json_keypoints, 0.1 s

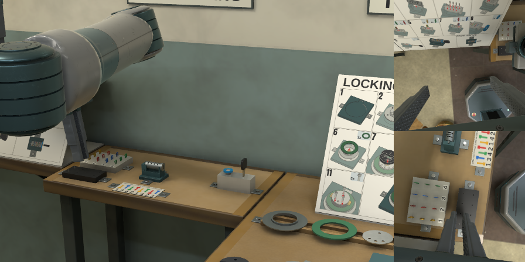R 666 43 48, -2 -18 -98, -100 9 0, 13. L 613 273 306, 0 0 -100, 0 -100 0, 128. Camera -634 -754 590, 89 34 -31, 35 -94 -2
{"right": {"points": [668.1, 64.6, 166.3, 682.2, 42.0, 48.2, 649.7, 44.9, 48.3]}, "left": {"points": [613.2, 273.2, 425.8, 613.1, 199.0, 305.9, 612.8, 347.0, 305.7]}}

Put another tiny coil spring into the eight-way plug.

{"right": {"points": [665.9, 75.5, 151.2, 680.6, 53.4, 33.0, 648.0, 56.2, 33.0]}, "left": {"points": [613.2, 272.8, 425.9, 613.3, 198.5, 306.0, 612.8, 346.5, 305.7]}}
